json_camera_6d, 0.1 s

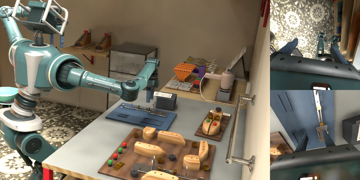R 84 50 1787, -6 94 33, 34 -29 89, 51. L -502 -295 2021, -7 94 32, 69 28 -66, 110. Base. Camera 728, 7 -94 -32
{"right": {"position": [0.084, 0.050, 1.787], "rotation": [-0.938, -0.166, 0.305, 0.342, -0.289, 0.894], "gripper": 0.051}, "left": {"position": [-0.502, -0.295, 2.021], "rotation": [0.716, -0.176, 0.675, 0.694, 0.280, -0.663], "gripper": 0.110}, "base": [0.000, 0.000, 0.000]}

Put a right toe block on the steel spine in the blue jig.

{"right": {"position": [0.083, 0.067, 1.726], "rotation": [-0.938, -0.168, 0.304, 0.341, -0.285, 0.896], "gripper": 0.051}, "left": {"position": [-0.502, -0.295, 2.020], "rotation": [0.716, -0.177, 0.675, 0.694, 0.281, -0.663], "gripper": 0.110}, "base": [0.000, 0.000, 0.000]}
